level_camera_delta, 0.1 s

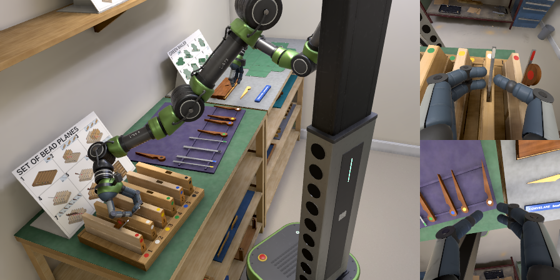R 65 799 1706, -11 99 6, 49 0 87, 24, tips 0 -21 145, 12 20 146, -12 20 146. L -312 848 867, 67 61 -43, -50 -5 -86, 10, tips 0 14 129, 12 -13 130, -12 -13 131. Base. Camera 972, -4 55 83, 100 8 0

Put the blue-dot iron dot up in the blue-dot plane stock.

R500500500500500500501t500500500i500500500m500500500 L496491502500500500501t500501500i500500500m500499500 B500500500
